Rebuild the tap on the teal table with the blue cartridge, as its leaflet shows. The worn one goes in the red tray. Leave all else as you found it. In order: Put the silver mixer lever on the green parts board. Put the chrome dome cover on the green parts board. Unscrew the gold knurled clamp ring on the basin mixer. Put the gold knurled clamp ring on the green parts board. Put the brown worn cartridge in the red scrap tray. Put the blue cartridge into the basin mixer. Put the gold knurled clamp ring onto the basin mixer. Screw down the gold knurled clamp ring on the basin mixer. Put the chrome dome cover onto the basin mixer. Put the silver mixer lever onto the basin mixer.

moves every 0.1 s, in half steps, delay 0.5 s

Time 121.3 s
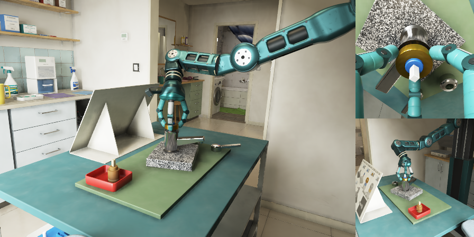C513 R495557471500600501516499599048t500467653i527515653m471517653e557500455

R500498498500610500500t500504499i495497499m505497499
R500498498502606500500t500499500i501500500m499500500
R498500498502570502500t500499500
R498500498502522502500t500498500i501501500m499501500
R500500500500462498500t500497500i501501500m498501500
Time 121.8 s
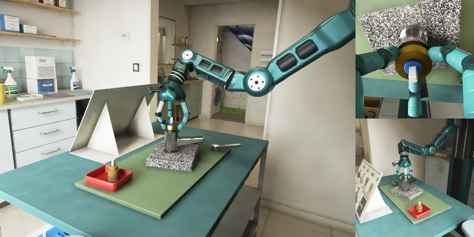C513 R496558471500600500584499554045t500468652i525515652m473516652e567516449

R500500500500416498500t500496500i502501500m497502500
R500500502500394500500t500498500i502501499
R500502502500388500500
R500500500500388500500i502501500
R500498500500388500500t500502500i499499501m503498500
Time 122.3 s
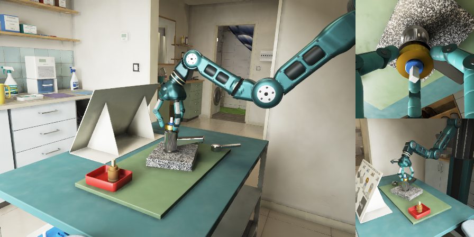C513 R496558471499600500599501485049t500467652i528516652m471517653e570522442

R498498500498396500500t500505500i497498501m505497500
R498500500498406498500t500505500
R500500500500428498500t500505500i495497500m505497500
R502498500500464500500t500500499i495497500m501499500
Rt500505498i495497498m507496497
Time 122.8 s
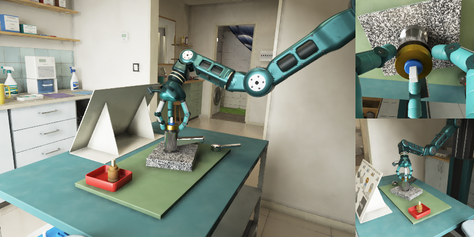C513 R496558471500600501563499577056t500464653i530518652m468519653e563509452

Rt500510497i489493495m513493495
R500500500500500500500t500515495i483490492m518489492
Rm517490493
hold
R500498502500516500500t500513496
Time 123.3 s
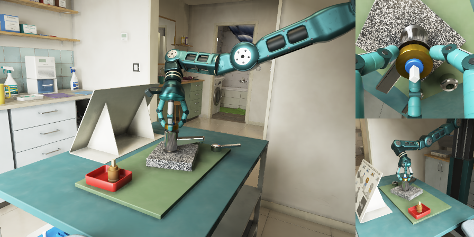C513 R496558471500600501506499600048t500467653i527516653m472516653e555495456

R500498502500552500500
R500498500500580500500
R500498500500596502500
R500498500500606502500
R500498500502612500500
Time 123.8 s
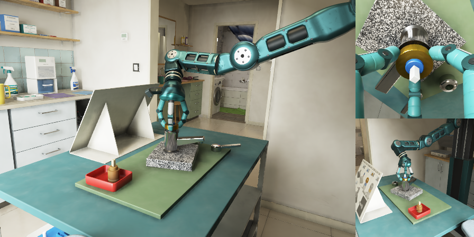C513 R496558471500600501507499600045t500469652i526515652m473516652e555496456

R500498500502612500500t500510497i487492495m514492495
R500498500500612502500t500504499i495497498m505497498
R500498500500606502500t500499500i501500500m499500500
R500498500502568502500t500499500
R500498500502522500500t500498500i501501500m499501500
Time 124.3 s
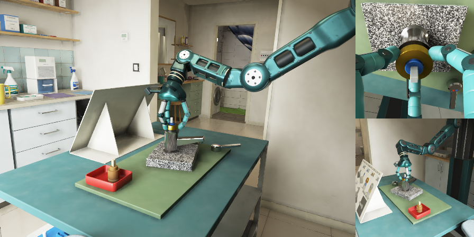C513 R496558471500600500578499563045t500469652i526515652m473516652e566516449

R500502498500464498500t500497500i502501500m499501500
R500502500500416498500t500496500i503502500m497502500
R502500500500392498500
R500500500498388500500i503502500
R500500500498388500500
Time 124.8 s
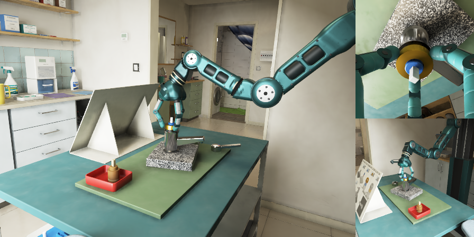C513 R496558471499600500599501486048t500468652i528516653m471517653e570522442

R500500500498390500500t500502500i498499500m503498500
R498500500498396500500t500505500i495497500m505497500
R498498500500404500500t500505500
R500498500500426500500t500505500i495497500m505497500
R502498500498464500500t500500499i495497500m501499500
